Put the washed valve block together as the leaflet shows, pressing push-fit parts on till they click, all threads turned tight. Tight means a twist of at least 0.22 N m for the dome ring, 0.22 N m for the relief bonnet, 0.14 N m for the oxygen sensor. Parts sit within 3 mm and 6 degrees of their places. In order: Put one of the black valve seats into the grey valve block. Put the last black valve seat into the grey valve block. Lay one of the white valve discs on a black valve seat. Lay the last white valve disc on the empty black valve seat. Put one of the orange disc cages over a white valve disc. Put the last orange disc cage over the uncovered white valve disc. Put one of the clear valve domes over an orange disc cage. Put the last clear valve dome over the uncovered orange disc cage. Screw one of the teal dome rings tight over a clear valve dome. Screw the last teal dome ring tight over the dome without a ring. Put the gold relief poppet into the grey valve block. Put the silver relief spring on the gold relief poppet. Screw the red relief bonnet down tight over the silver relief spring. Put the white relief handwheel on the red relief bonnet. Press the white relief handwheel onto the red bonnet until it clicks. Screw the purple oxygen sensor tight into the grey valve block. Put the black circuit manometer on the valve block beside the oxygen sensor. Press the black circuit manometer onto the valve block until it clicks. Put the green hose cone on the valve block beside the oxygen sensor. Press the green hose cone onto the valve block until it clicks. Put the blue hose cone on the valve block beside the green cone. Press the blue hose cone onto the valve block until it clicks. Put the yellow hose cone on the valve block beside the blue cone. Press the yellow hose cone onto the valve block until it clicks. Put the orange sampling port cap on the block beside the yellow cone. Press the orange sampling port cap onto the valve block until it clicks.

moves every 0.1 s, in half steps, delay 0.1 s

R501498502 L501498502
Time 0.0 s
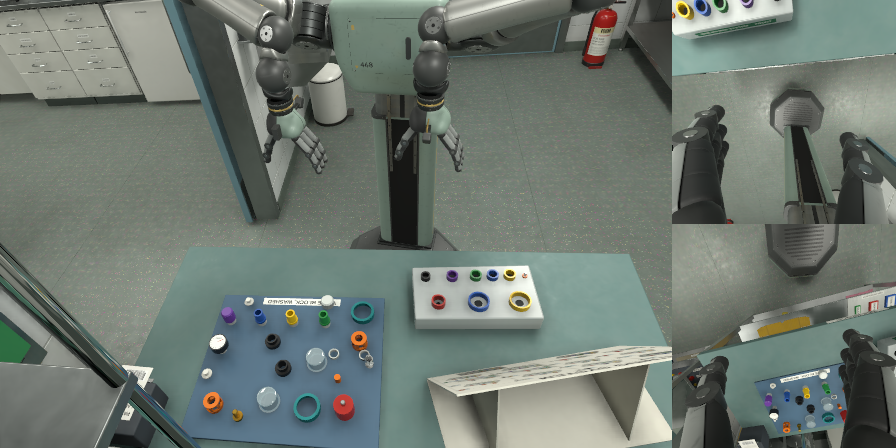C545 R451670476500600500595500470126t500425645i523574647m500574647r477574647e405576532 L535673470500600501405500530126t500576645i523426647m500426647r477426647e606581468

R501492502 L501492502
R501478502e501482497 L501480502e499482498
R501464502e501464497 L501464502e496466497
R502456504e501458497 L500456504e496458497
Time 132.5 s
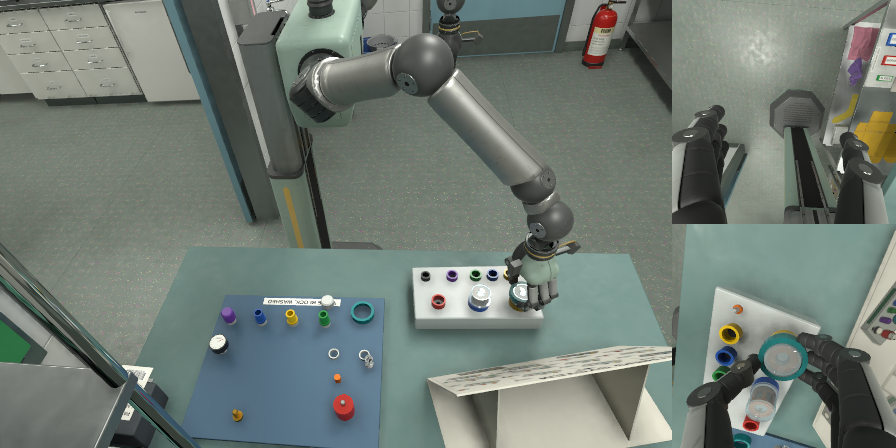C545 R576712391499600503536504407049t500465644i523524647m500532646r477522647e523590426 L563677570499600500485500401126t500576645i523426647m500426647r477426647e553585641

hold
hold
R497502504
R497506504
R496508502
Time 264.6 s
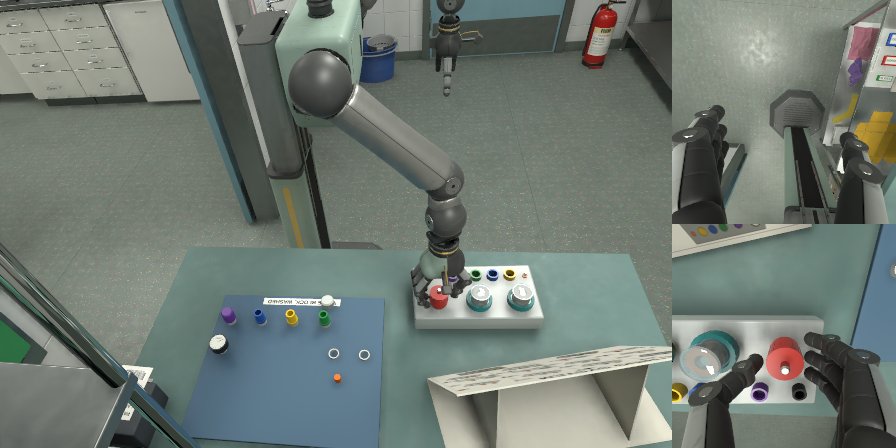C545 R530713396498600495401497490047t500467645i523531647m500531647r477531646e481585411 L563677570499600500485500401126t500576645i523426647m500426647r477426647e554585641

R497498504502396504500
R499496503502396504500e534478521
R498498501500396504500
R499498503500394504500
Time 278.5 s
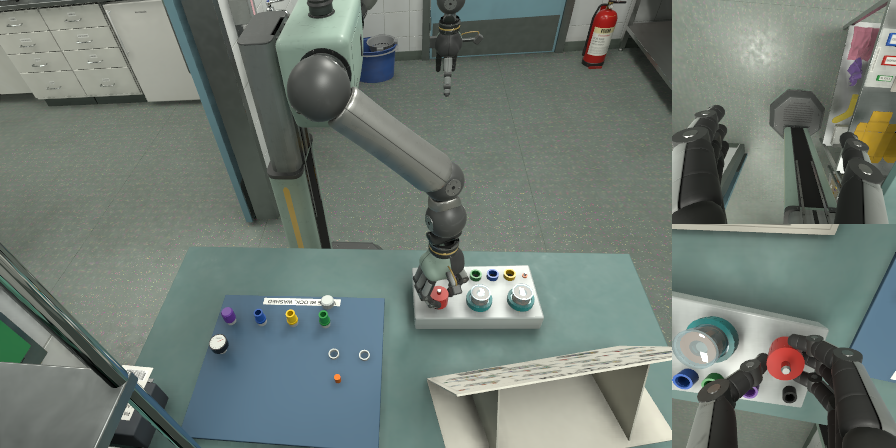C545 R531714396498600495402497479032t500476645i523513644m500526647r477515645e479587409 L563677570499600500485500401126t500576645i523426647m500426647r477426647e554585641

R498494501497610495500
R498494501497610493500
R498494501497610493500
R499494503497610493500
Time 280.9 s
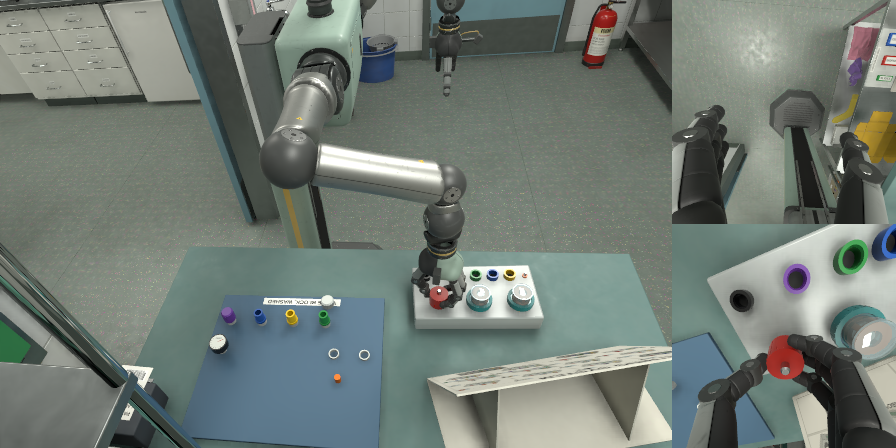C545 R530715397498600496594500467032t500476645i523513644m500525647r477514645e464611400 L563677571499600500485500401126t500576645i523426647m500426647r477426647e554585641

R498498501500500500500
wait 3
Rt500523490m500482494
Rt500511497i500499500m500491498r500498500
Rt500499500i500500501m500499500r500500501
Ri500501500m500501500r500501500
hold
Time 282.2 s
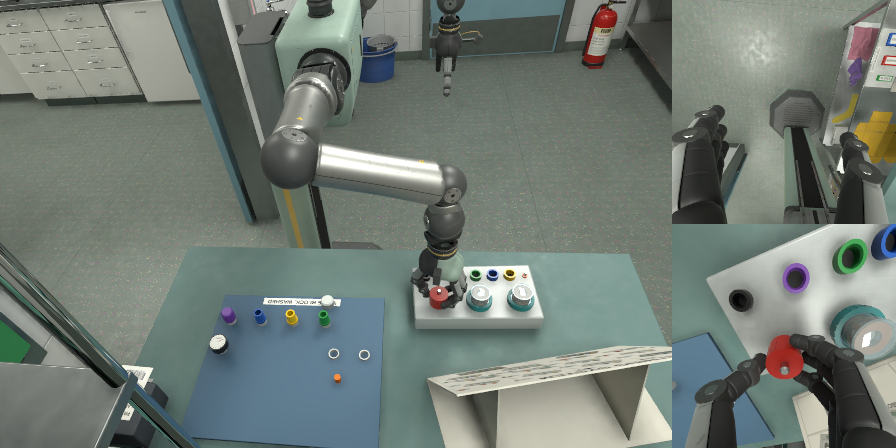C545 R530715396498600496594500467038t500473645i523516645m500528647r477516645e464611400 L563677570499600500485500401126t500576645i523426647m500426647r477426647e554585641

Rt500492500m500504499r500512501
Rt500496500m500501499r500509501
Rt500499500i500504501m500498500
Rt500501500i500502501
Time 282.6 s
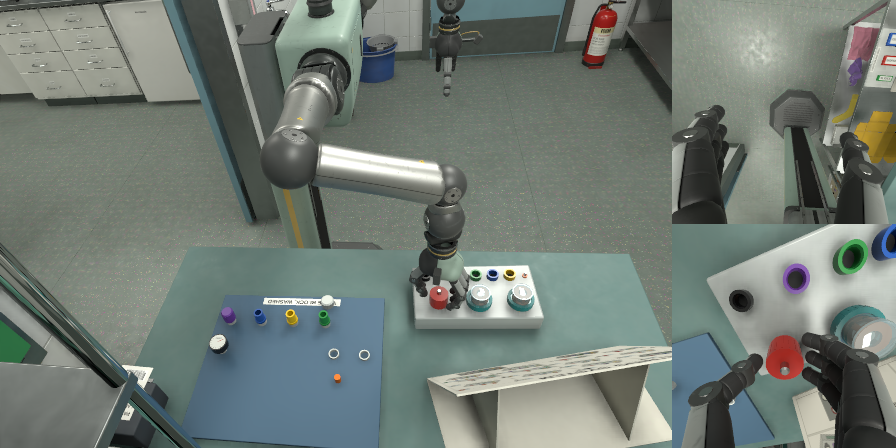C545 R530715397498600496594500467048t500466645i523529646m500532647r477529646e464611400 L563677570499600500485500401126t500576645i523426647m500426647r477426647e554585641

R498496501497492499500m500499500
R503492496497480499500r500501500
R503492496498464501500
R500496500500446504500
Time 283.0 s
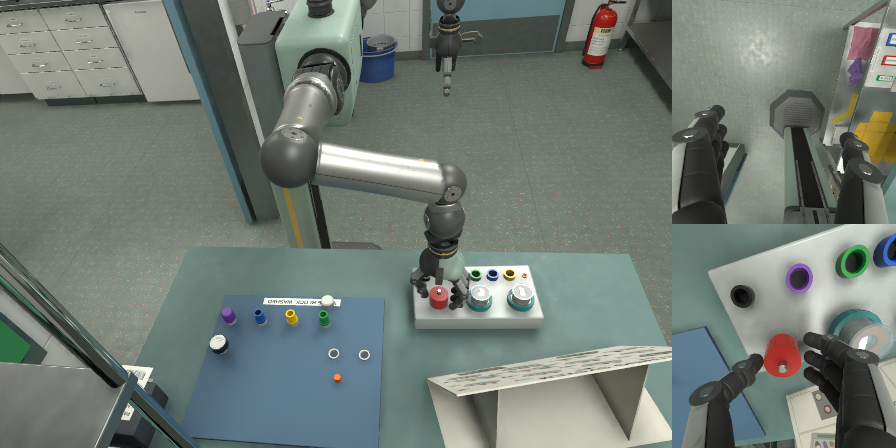C545 R530714396499600495597500477046t500467645i523531647m500531647r477530646e464611400 L563677570499600500485500401126t500576645i523426647m500426647r477426647e554585641

R496498502500428504500
R496498502502414504500
R497496504502406504500
R497498504500404504500
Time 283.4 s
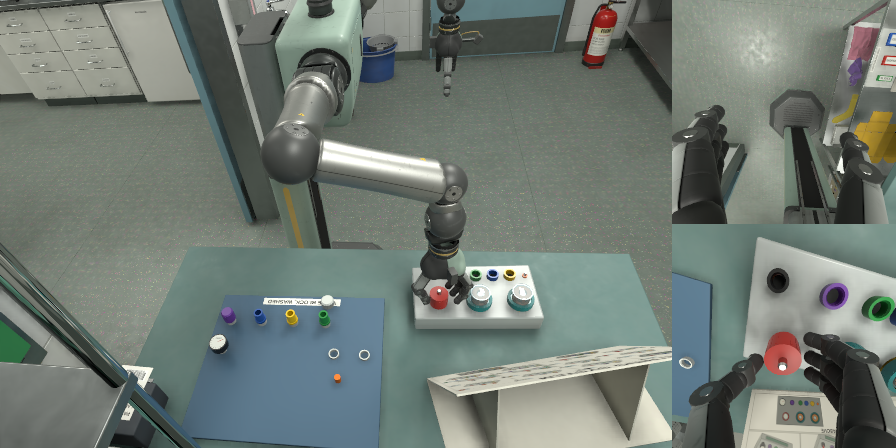C545 R530714396499600495595503532046t500467645i523531647m500531647r477531646e465609401 L563677570499600500485500401126t500576645i523426647m500426647r477426647e554585641

R499498503500410504500
R499498503500422504500i500499500e512484503
R498498501499442503500t500504500i500496500m500496500r500497500
R496498502501460502500t500507500i500492500m500493500r500493500
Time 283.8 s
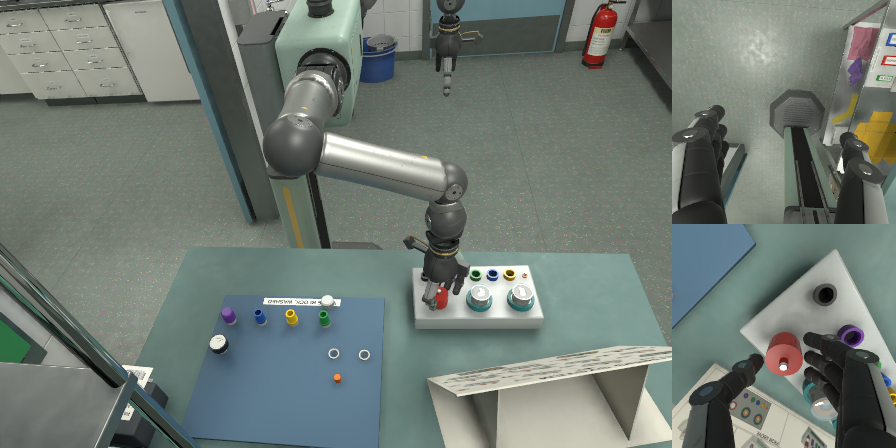C545 R530714396498600494557505582046t500467645i523530647m500531647r477531646e467606401 L563677570499600500485500401126t500576645i523426647m500426647r477426647e554585641

R497498504501478502500t500510500i500490500m500490500r500490500
R496496502500492500500t500512500i500489500m500499500r500489500
Rt500500499i500489500m500501499r500488500
Rt500502499i500499500m500497499r500499500
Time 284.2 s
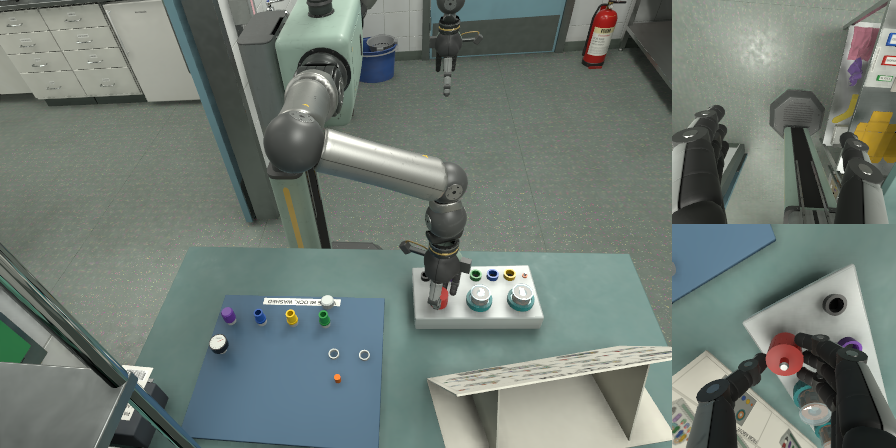C545 R530714396498600495545505589036t500473646i523521647m500527647r477522646e467604402 L563677570499600500485500401126t500576645i523426647m500426647r477426647e554585641

Rt500510497i500498499m500489498r500499499
Rt500518494i500496497m500486497r500497498
Rt500518494i500494497r500496498
Ri500494498m500486497r500496499
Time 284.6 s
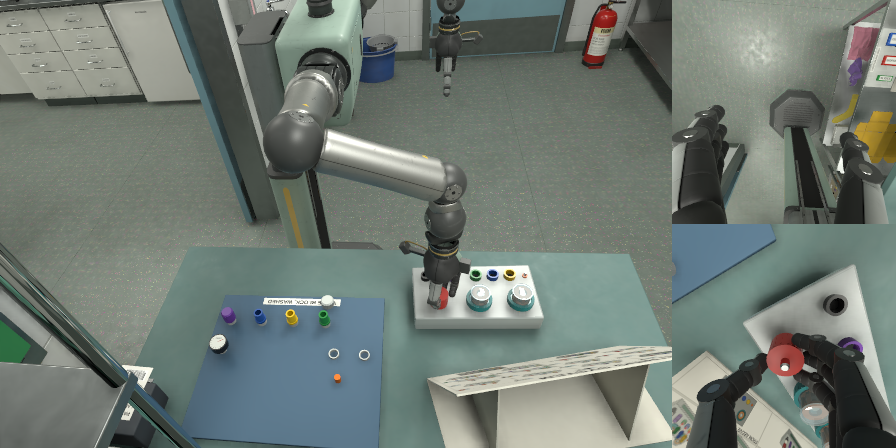C545 R530714396499600495545505589034t500475645i523517646m500527647r477516645e467604402 L563677570499600500485500401126t500576645i523426647m500426647r477426647e554585641

Rr500498499
hold
Rt500517494i500494498m500485497
R499496503498514501500t500520492i500493497m500484496r500498499
R499496503499536498500t500522491i500491497m500482495r500497499
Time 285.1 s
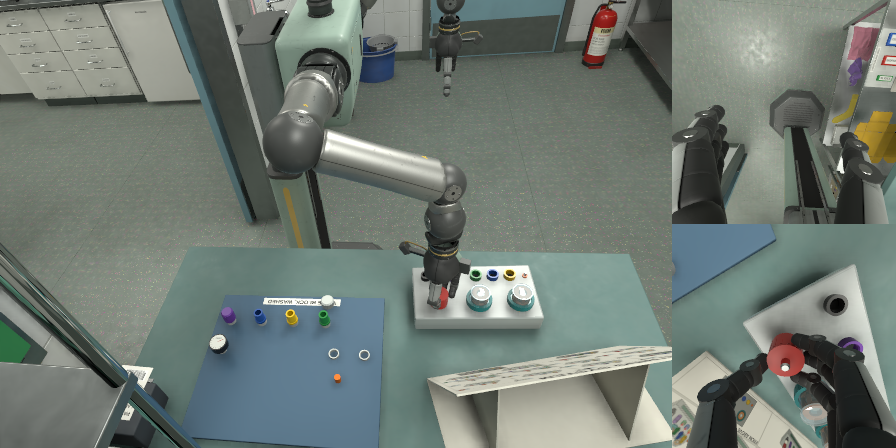C545 R530714395499600495545505589034t500476645i523517646m500527647r477513644e467604402 L563677570499600500485500401126t500576645i523426647m500426647r477426647e554585641

R499496503498552496500t500523491r500497499
R499496503498562496500
R500496504498566496500
R500496504498568496500
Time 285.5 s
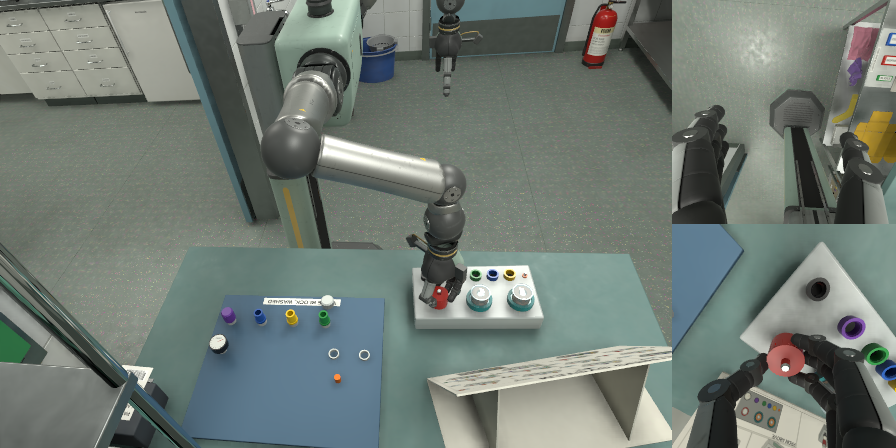C545 R530714395499600496577504564033t500476645i523517646m500527647r477511643e466606401 L563677570499600500485500401126t500576645i523426647m500426647r477426647e554585641

R502496504498568496500
R502496504498568496500
R504494503498564496500
R504496503499558498500
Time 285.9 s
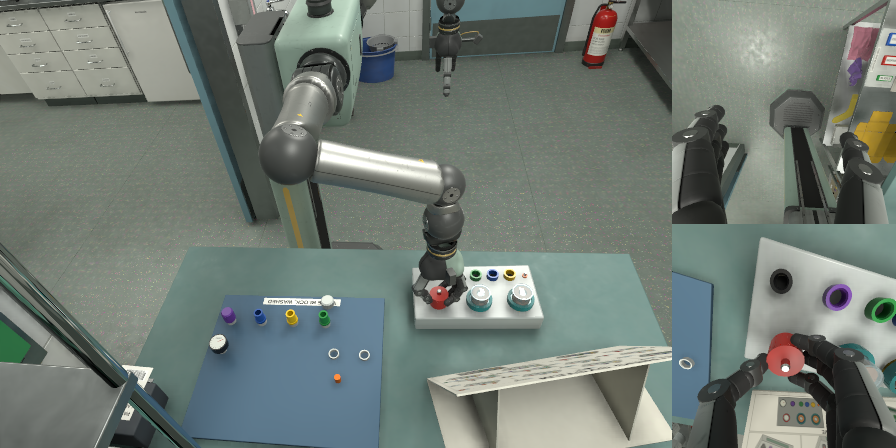C545 R530714396499600495598502519033t500476645i523516646m500527647r477510643e465609401 L563677570499600500485500401126t500576645i523426647m500426647r477426647e554585641

R504496503499552498500
R505494502498546496500
R504494500498540496500
R504494500498534496500i500494498m500482495r500499500
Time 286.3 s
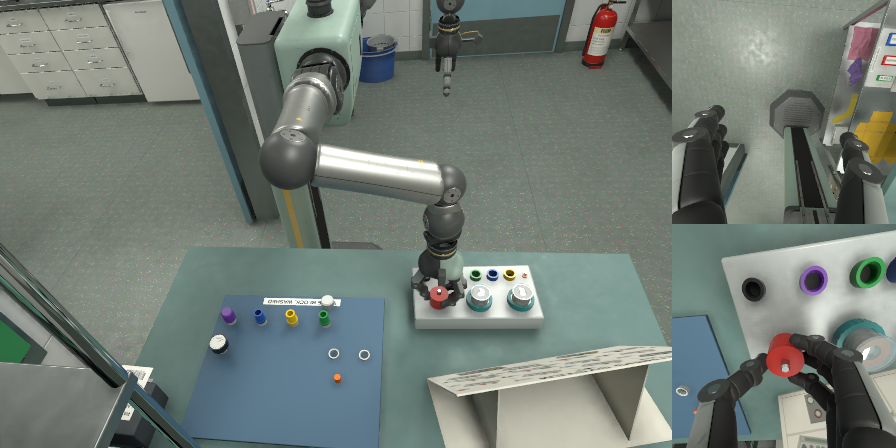C545 R529714396498600495599501484033t500476645i523515645m500527647r477510643e464611400 L563677570499600500485500401126t500576645i523426647m500426647r477426647e554585641

R504494500499526498500
R506494499
Ri500497499m500481495r500497499
hold
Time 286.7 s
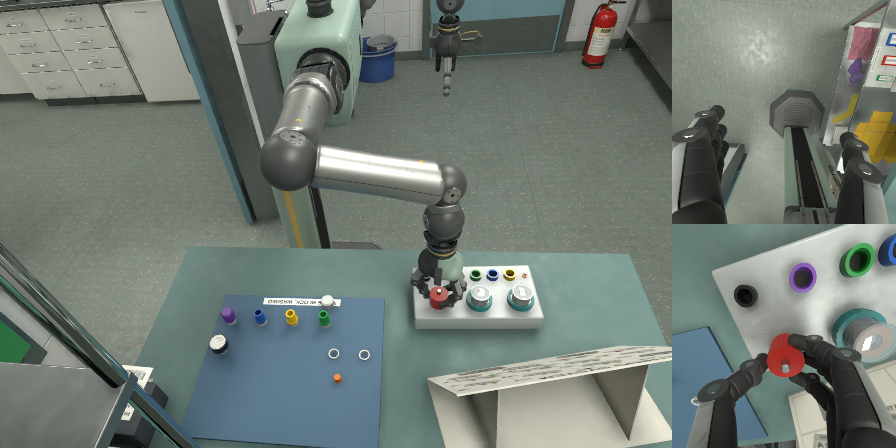C545 R529714396498600496596501473034t500476645i523514645m500527647r477512644e464612400 L563677570499600500485500401126t500576645i523426647m500426647r477426647e554585641

hold
R506494499497492499500
R506496499497472499500e503494501
R506496499500472500500
R504494500500486500500
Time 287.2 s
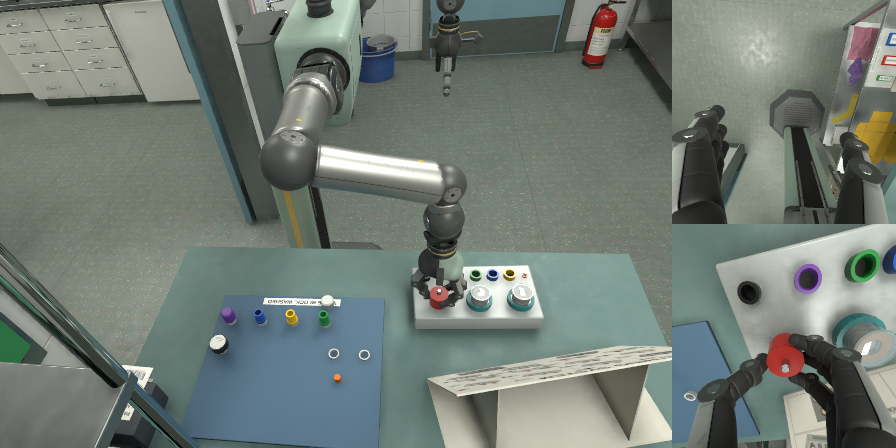C545 R529714396498600495599501484034t500476645i523514646m500527647r477510643e464611400 L563677570499600500485500401126t500576645i523426647m500426647r477426647e554585641

hold
hold
hold
R499498503500500500500
hold
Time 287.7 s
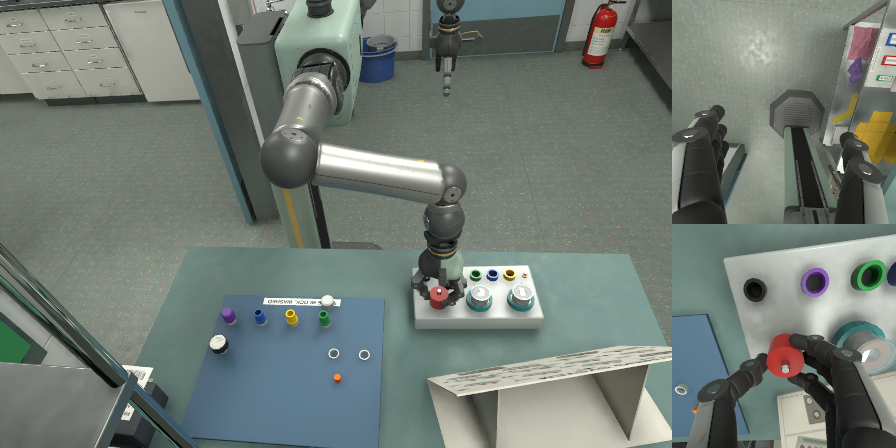C545 R529714396498600495599502489034t500476645i523515646m500527647r477510643e464611400 L563677570499600500485500401126t500576645i523426647m500426647r477426647e554585641

hold
hold
R499498503500500500500
hold
Rr500497499
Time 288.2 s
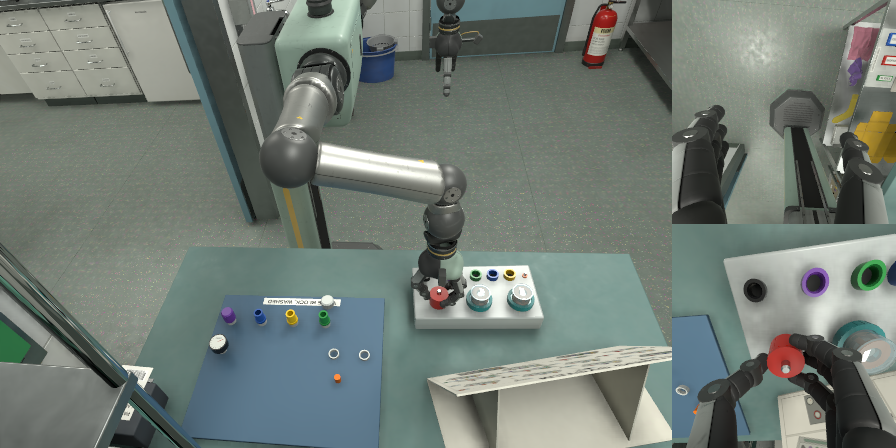C545 R529714396498600496599502488034t500476645i523515646m500527647r477510643e464611400 L563677570499600500485500401126t500576645i523426647m500426647r477426647e554585641

hold
Rt500521492m500483495r500498498
Rt500510497i500498499m500492498r500499499
Rt500499500i500501500m500500501r500501500
Rm500501500
Ri500501500r500501500
Rt500500499i500501500r500502500
Rt500499500i500503500m500502500r500503501
Rt500495500i500508501m500505500r500509502
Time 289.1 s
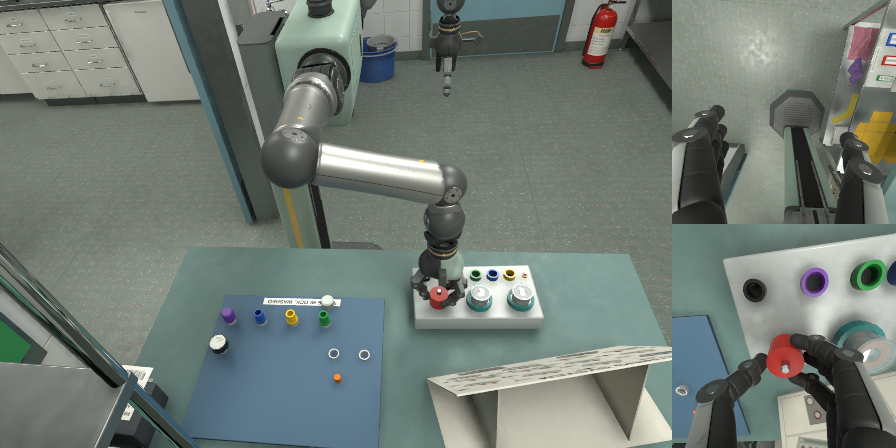C545 R529714396498600496599502488038t500474645i523516646m500529647r477511643e464611400 L563677570499600500485500401126t500576645i523426647m500426647r477426647e554585641

Rt500490500i500516501m500508500r500521503
Rt500489500r500525502
Rt500494500m500503499r500514501
Rt500499500m500500499r500505500
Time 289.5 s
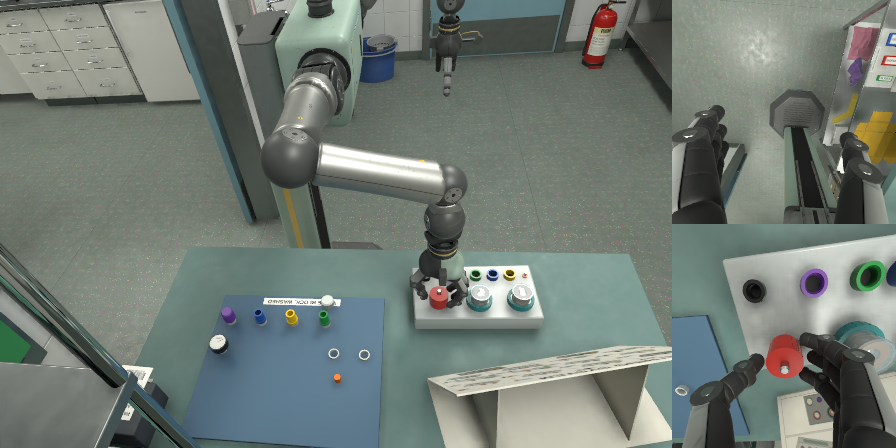C545 R530714396498600496599502489052t500466645i523529647m500536647r477529646e464611400 L563677570499600500485500401126t500576645i523426647m500426647r477426647e554585641

R496496502m500498499r500499500
R498486501499498498500m500497500
R502470499i500499500m500499500r500500501e500480504
R502458499497500499500t500503500i500498500m500497500r500497500e503470507
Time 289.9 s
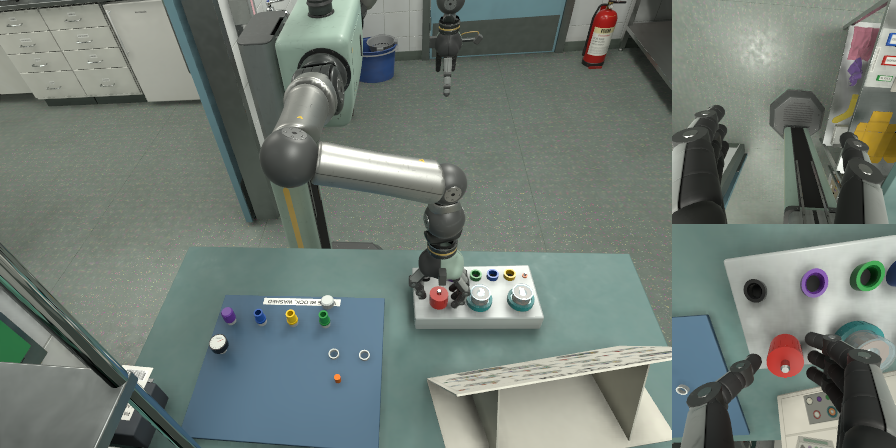C545 R530714396498600496599501489052t500465645i523532647m500535646r477533646e464610401 L563677570499600500485500401126t500576645i523426647m500426647r477426647e554585641

R498456501m500499500r500499500
R485460496500490500500t500501500i500499500
R464462490500476500500t500502500m500497500r500498500
R436474486500448500500t500509498i500495499m500496499r500495499
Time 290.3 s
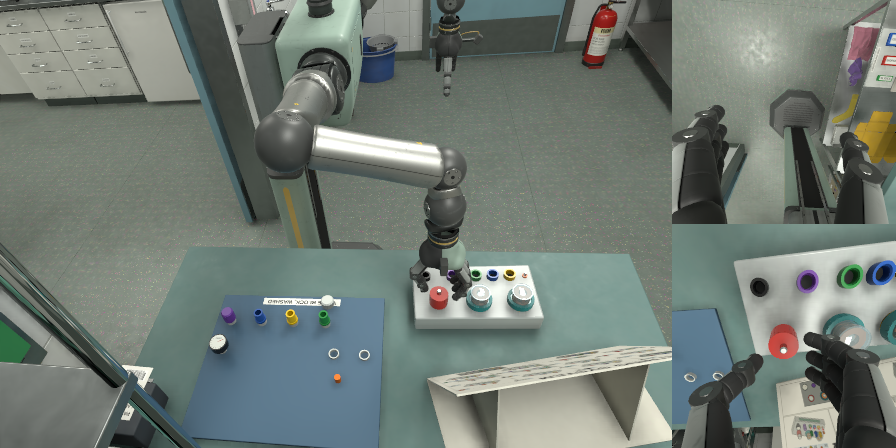C545 R529705395499600495600501492049t500467645i523531647m500533646r477532646e463602403 L563677571499600500485500401126t500576645i523426647m500426647r477426647e554585641

R408490484503416501500t500501500i500499500m500500501r500499500
R391510490503398501500i500501500m500499500
R387524500503394501500e453442546
R389534513503392501500m500499500
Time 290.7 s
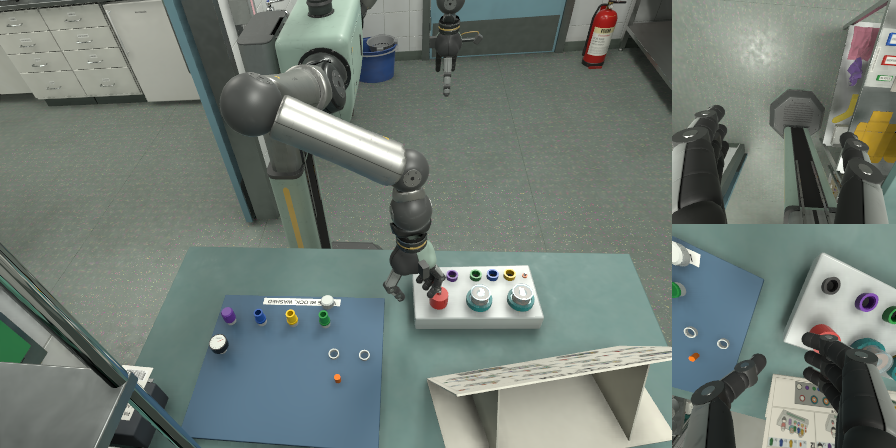C545 R512703392501600496589501546044t500470645i523529646m500532647r477530646e451588411 L563677570499600500485500401126t500576645i523426647m500426647r477426647e554585641

R391538523501392502500
R392538534501390502500
R393536540501390502500
R400534545500396500500
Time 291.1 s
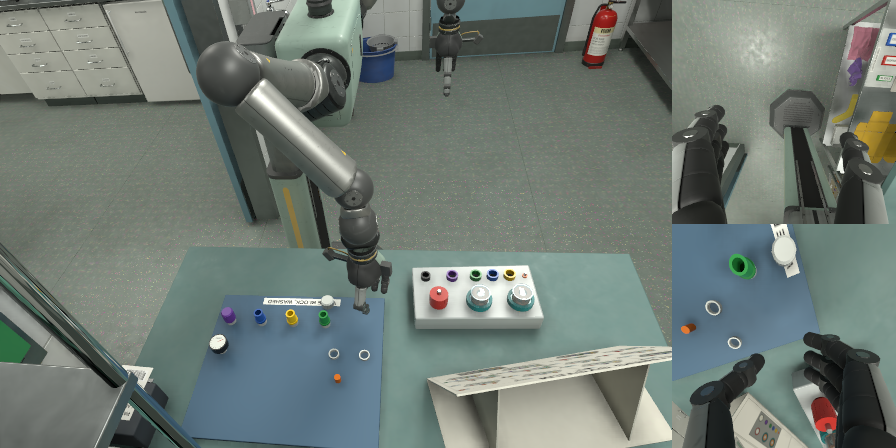C545 R491710395502600498538501593045t500468645i523531646m500531647r477531646e444579419 L563677570499600500485500401126t500576645i523426647m500426647r477426647e554585641

R404532550498396501500
R421528544498416501500
R442524536499442503500
R463524524499468503500
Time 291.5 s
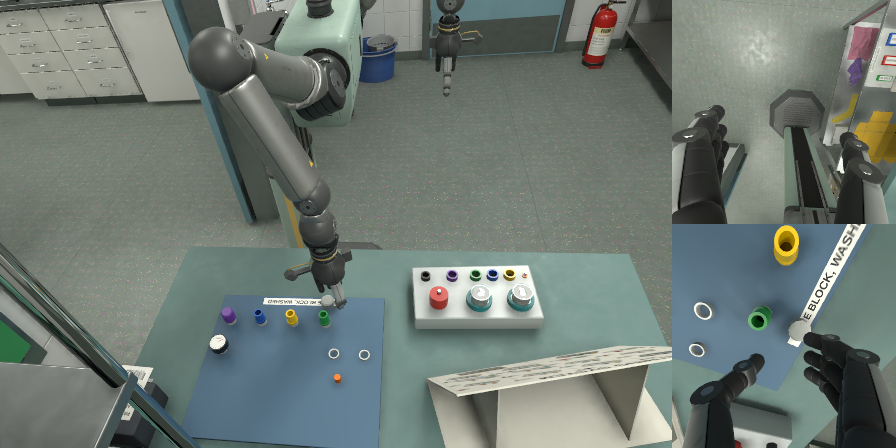C545 R468718405501600500457501590045t500468645i523531646m500531647r477531646e441576423 L563677570499600500485500401126t500576645i523426647m500426647r477426647e554585641

R482524513
R495514504
R498504501500500500500
hold
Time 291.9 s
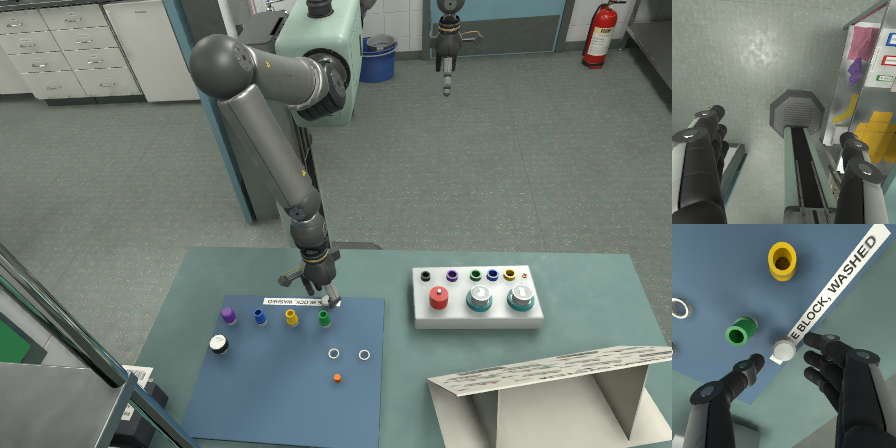C545 R463723408500600500445500583045t500468645i523531646m500531647r477531646e442578421 L563677570499600500485500401126t500576645i523426647m500426647r477426647e554585641

hold
hold
hold
hold
R500512504
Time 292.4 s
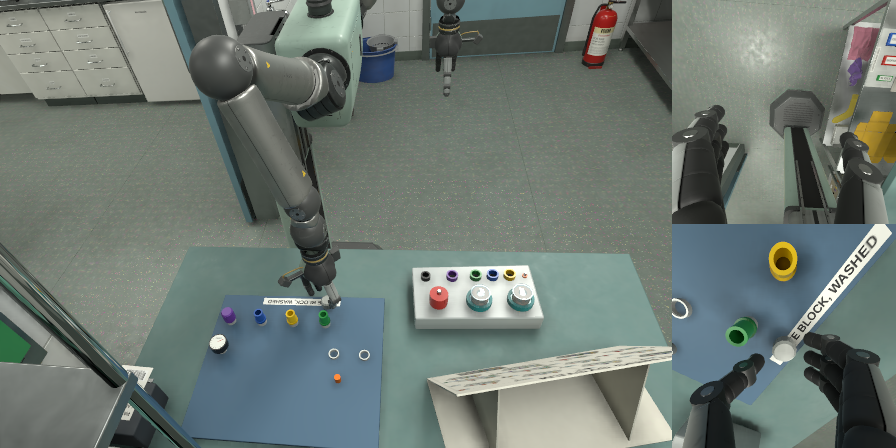C545 R463723408500600500445500583045t500468645i523531646m500531647r477531646e442578421 L563677570499600500485500401126t500576645i523426647m500426647r477426647e554585641

R501526506
R502530504502500499500
R500522500
R498512501
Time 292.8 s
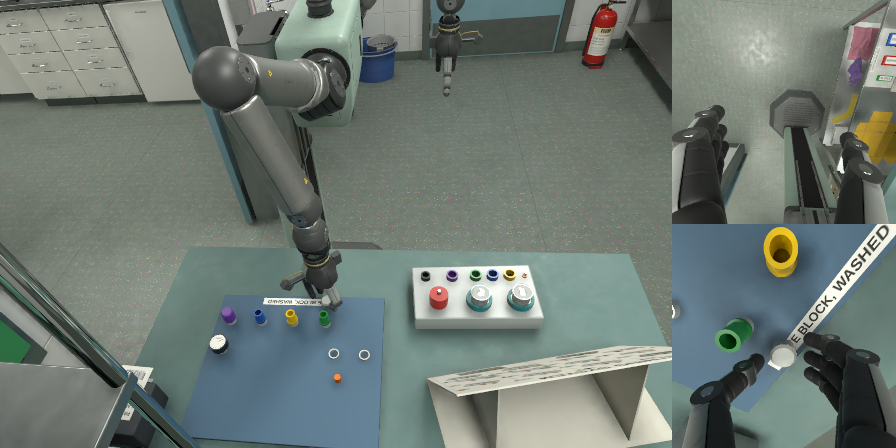C545 R463727409500600500445500583045t500468645i523531646m500531647r477531646e442582418 L563677570499600500485500401126t500576645i523426647m500426647r477426647e554585641

hold
hold
Rt500502500i500499500m500498500r500499500
Rt500505500i500495500m500495500r500495500
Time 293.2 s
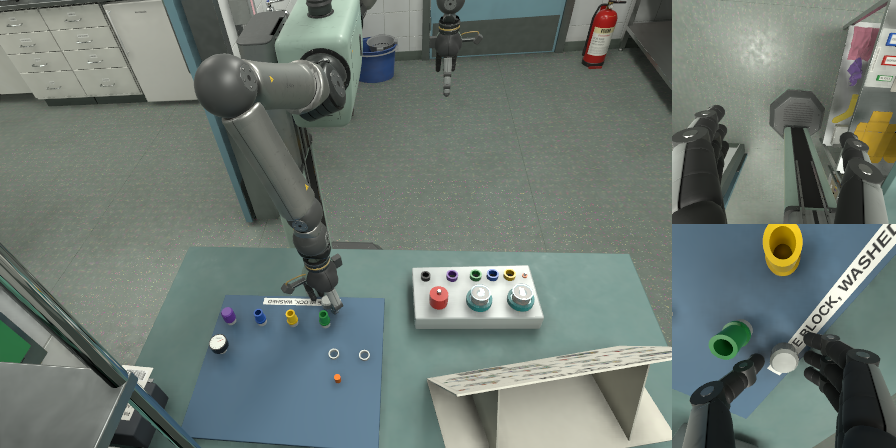C545 R463729409500600500445500583045t500468645i523531646m500531647r477531646e443584417 L563677570499600500485500401126t500576645i523426647m500426647r477426647e554585641

Rt500508500i500492500m500492500r500492500
Rt500505500i500490500m500495500r500490500
Rt500505500i500495500m500495500r500495500
Rt500505500i500496500m500495500r500496500
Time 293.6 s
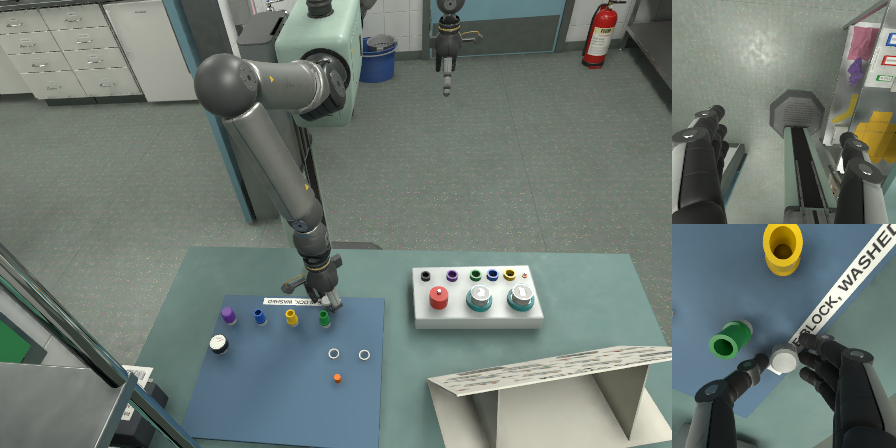C545 R463729409500600500445500583033t500474645i523524646m500524647r477524646e443584417 L563677570499600500485500401126t500576645i523426647m500426647r477426647e554585641

Rt500503500i500499500m500498500r500499500
Rt500506498i500498499m500497499r500498499
Rt500508497i500497499m500495498r500497499
hold
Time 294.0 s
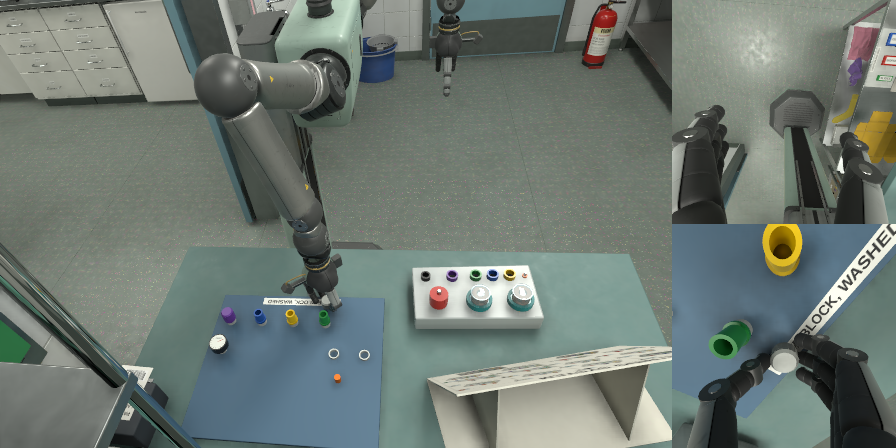C545 R463729409500600500445500583028t500477645i523520646m500523647r477520646e443584417 L563677570499600500485500401126t500576645i523426647m500426647r477426647e554585641

Ri500497499m500493498r500497499
Rt500505499i500498500r500498500
Rm500492498
R499496503
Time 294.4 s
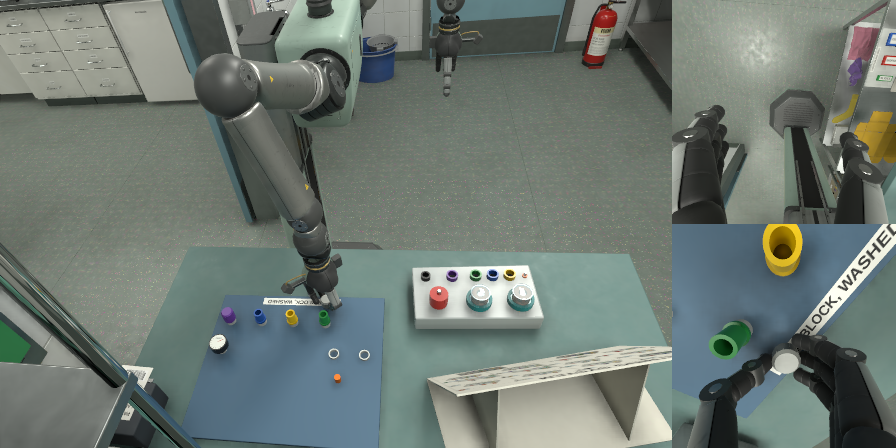C545 R463729409500600500445500583027t500479644i523517645m500523647r477517645e443584417 L563677570499600500485500401126t500576645i523426647m500426647r477426647e554585641

R504482498t500506499i500499500m500491498r500499500
R514468491500504500500
R538464477500512500500
R562464464498520501500
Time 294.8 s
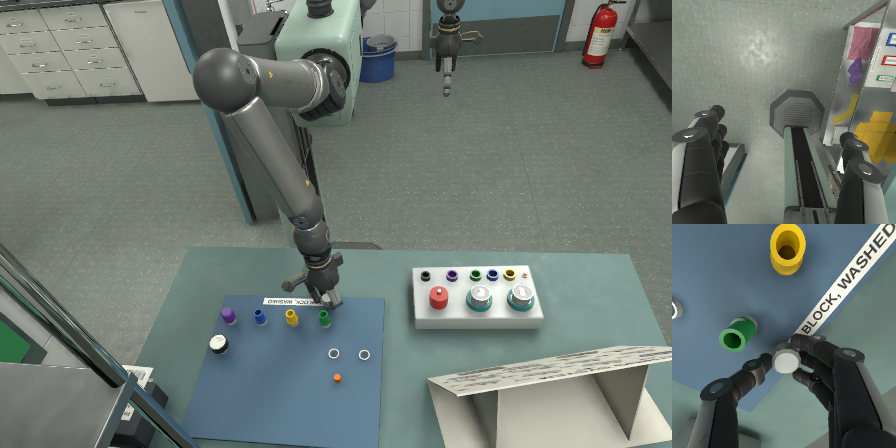C545 R465726408500600500446500584026t500479644i523516646m500523647r477516645e442581418 L563677570499600500485500401126t500576645i523426647m500426647r477426647e554585641

R587460454498528501500
R602454449500532500500
R611448454500534500500
R613446462500534500500t500505499m500492498
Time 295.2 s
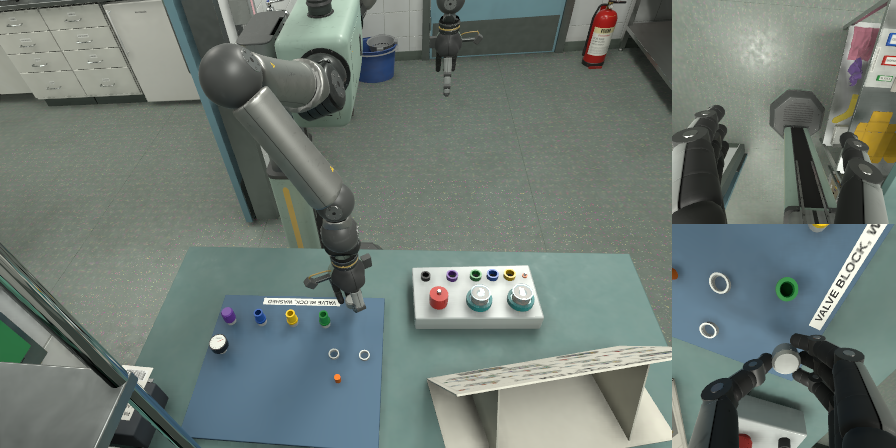C545 R480719400500600500460500592026t500480644i523516645m500523647r477516645e446581417 L563677570499600500485500401126t500576645i523426647m500426647r477426647e554585641

R619442475500534500500t500504499
R617440486498534501500m500493499
R615448499498534501500t500503499
R603464511499530498500t500502499i500501500r500501500
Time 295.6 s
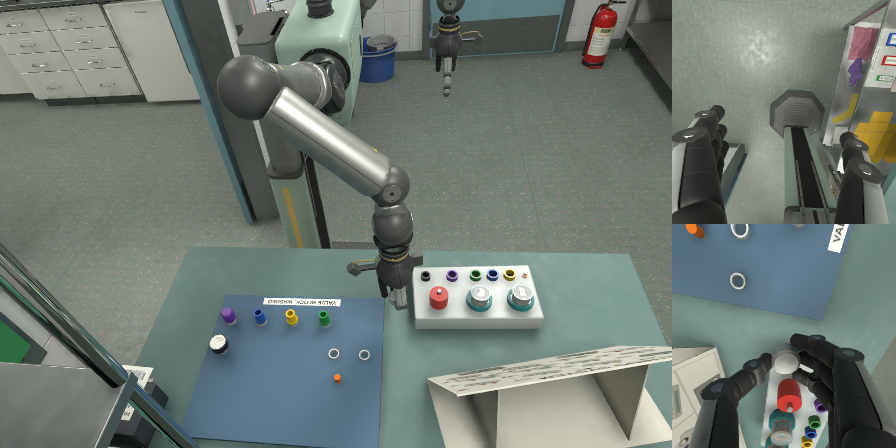C545 R506707392500600500485500599026t500480645i523516645m500523647r477516645e454585412 L563677570499600500485500401126t500576645i523426647m500426647r477426647e554585641

R586478519499522498500m500494499
R562490519500514500500t500501500i500501501r500501501
R534504515500508500500t500503499m500493498
R512514507t500505499i500499500m500492498r500499500
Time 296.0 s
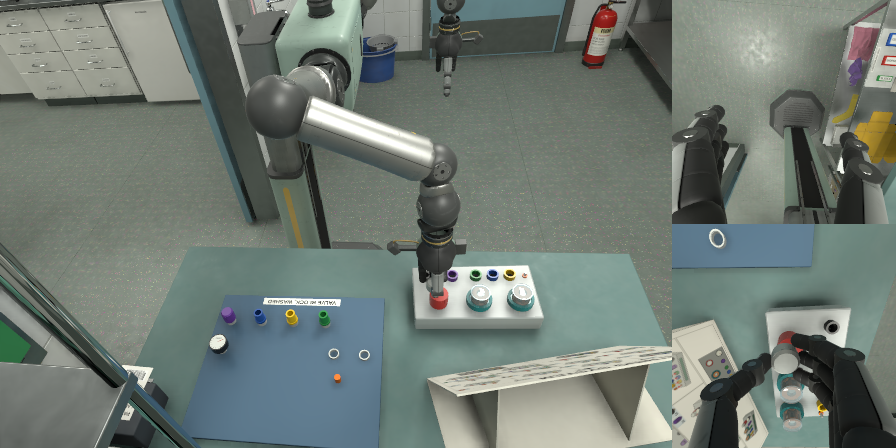C545 R528701395500600500506500600026t500479645i523517646m500523647r477517646e464591407 L563677570499600500485500401126t500576645i523426647m500426647r477426647e554585641

R502510504499500498500t500505499m500494498
Rt500504499
Rt500502499i500501500r500501500
Rm500495499
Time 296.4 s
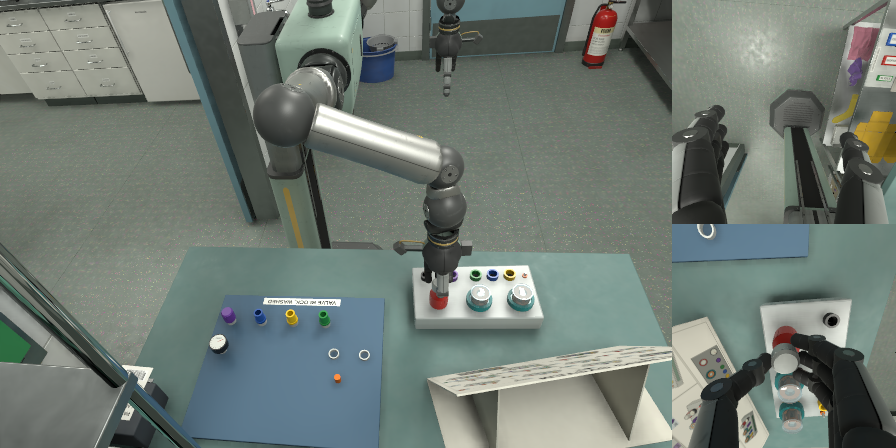C545 R530703395500600500507500600026t500479645i523516646m500522647r477516646e465594406 L563677570499600500485500401126t500576645i523426647m500426647r477426647e554585641

Rt500501500
Rt500503499m500494498
Rt500506499i500499500m500493498r500499500
hold
hold
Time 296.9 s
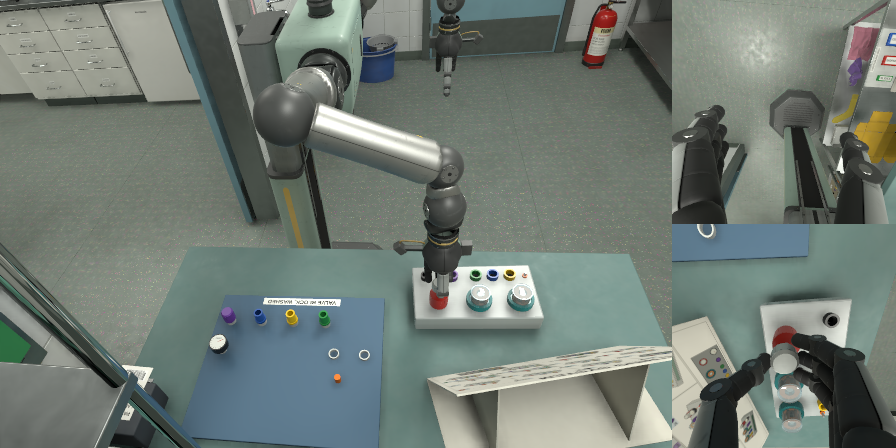C545 R530703395500600500507500600026t500478645i523517646m500522647r477517646e465594406 L563677570499600500485500401126t500576645i523426647m500426647r477426647e554585641

R499500503504500498500t500504499m500494499
R500502504510500498500t500503499m500495499
R500504504510500498500t500502499i500501500r500501500
R499508503
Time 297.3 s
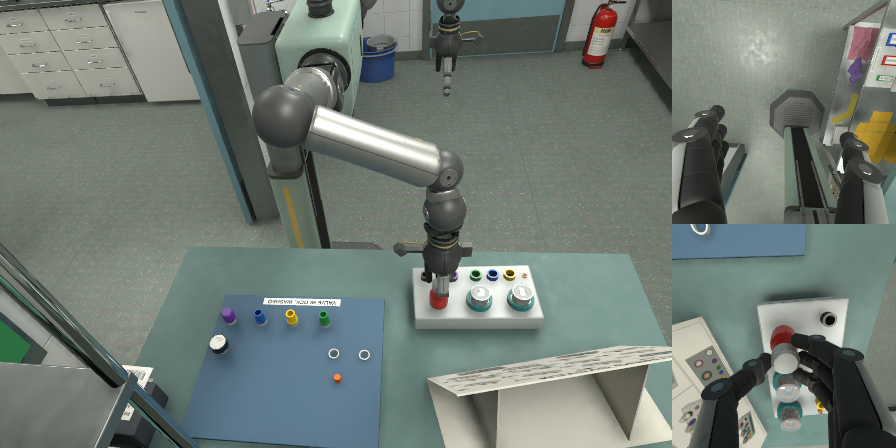C545 R530704396501600503507497600026t500479645i523516646m500523647r477516646e465594406 L563677570499600500485500401126t500576645i523426647m500426647r477426647e554585641

R497508504t500501500m500495499
R497508504m500496499
R497508504
R498508501i500501500r500501500
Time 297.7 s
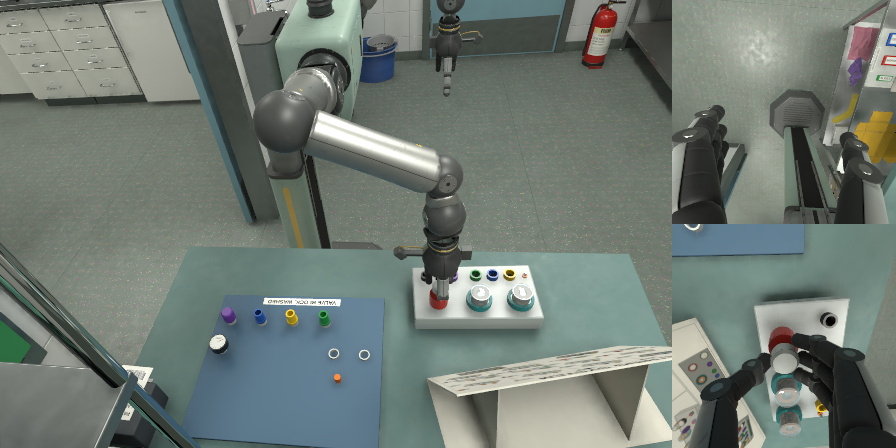C545 R530706396502600505507495600027t500477645i523517646m500522647r477517646e465596405 L563677570499600500485500401126t500576645i523426647m500426647r477426647e554585641

R498508501
R498508501
R497508504
R497508504t500503499m500496499
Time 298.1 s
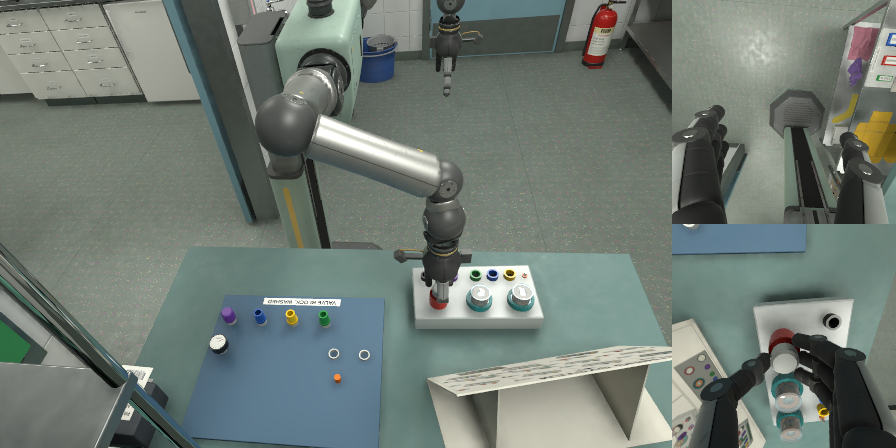C545 R530708396502600505507495600027t500477645i523518646m500522647r477518646e465597404 L563677570499600500485500401126t500576645i523426647m500426647r477426647e554585641

R499504503m500495499
hold
Rt500503499i500499500r500499500
Rt500504499
hold
R496500502t500502499m500497499
Rt500499500i500501500m500499500r500501500
Rm500501500
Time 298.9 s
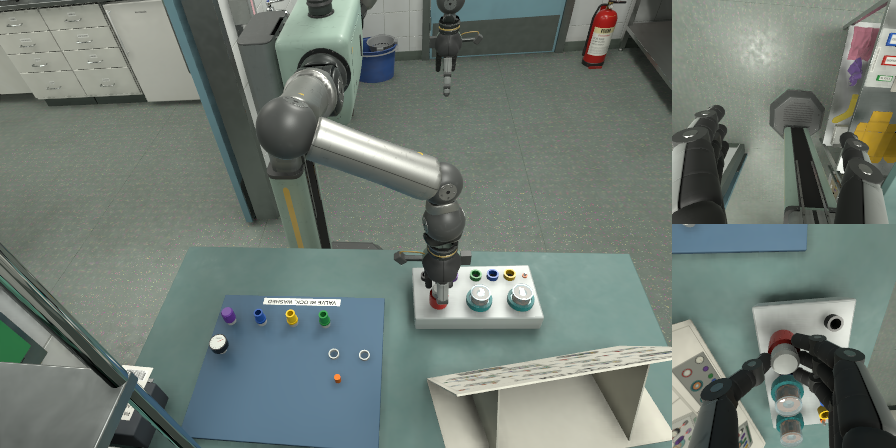C545 R530710396502600505507495600026t500478645i523517646m500522647r477517646e465598404 L563677570499600500485500401126t500576645i523426647m500426647r477426647e554585641

Rt500499500i500502500r500502500
R499498503t500498500i500502500m500501500r500502500
Ri500503500m500501500r500503500
Rt500494500i500506500m500505500r500506500
Rt500493500i500508500m500506499r500508500
hold
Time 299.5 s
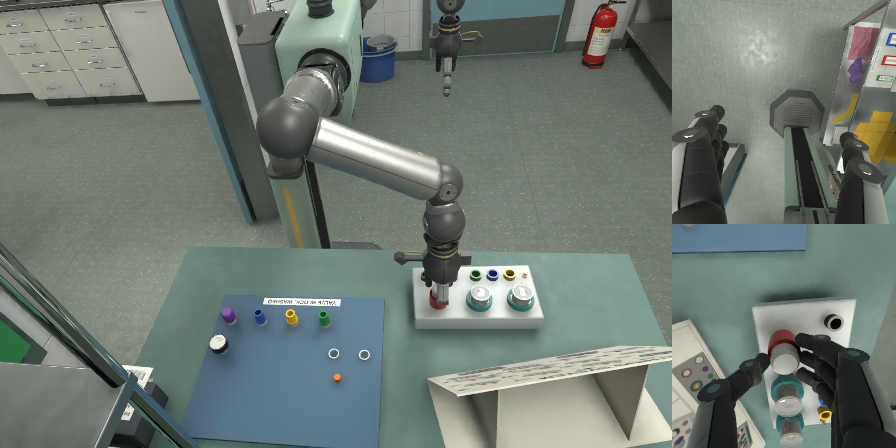C545 R530710396502600505507495600034t500474645i523523646m500526647r477522646e465598404 L563677570499600500485500401126t500576645i523426647m500426647r477426647e554585641

Rt500497500m500502500
Ri500502501r500502501
hold
R496488502m500499500
R496474502
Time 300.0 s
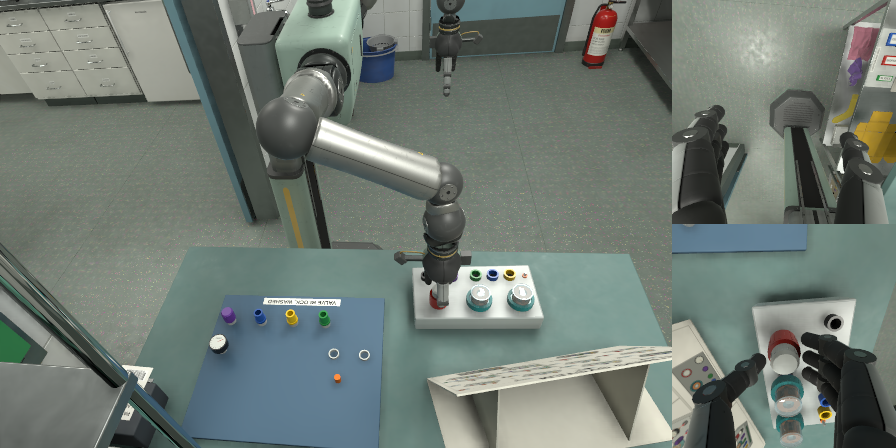C545 R530710396502600505507495600042t500470645i523528647m500529647r477528647e465598404 L563677570499600500485500401126t500576645i523426647m500426647r477426647e554585641

R497464508
R497464517497500499500
R498474528494500501500
R499488540493500503500
